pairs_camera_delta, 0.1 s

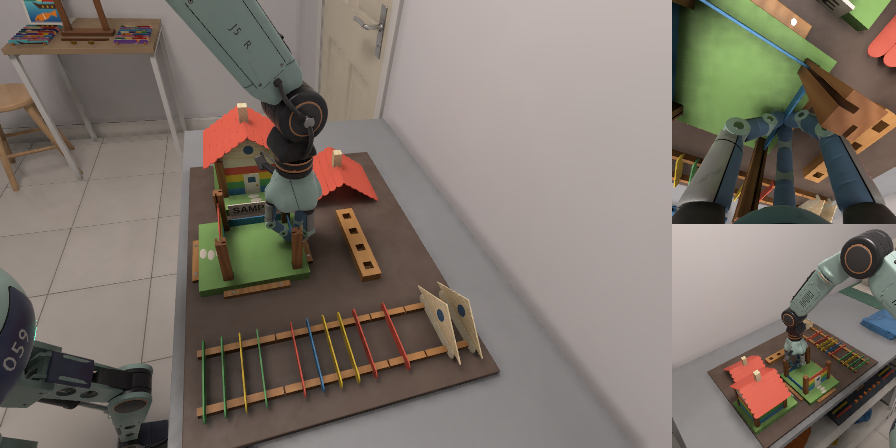R -80 19 645, -9 72 69, 96 -12 25, 0, tips 0 -8 146, 5 4 146, -5 4 145. Base. Camera 1320, 8 -71 -70

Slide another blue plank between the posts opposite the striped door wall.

position x=+0 y=+2 z=+2 rotation rx=+0.0 ry=+0.0 rz=-0.1 grip=+29 thumb thumb_x=+0 thumb_y=+24 thumb_z=-16 index index_x=-26 index_y=-16 index_z=-24 middle middle_x=+28 middle_y=-17 middle_z=-25
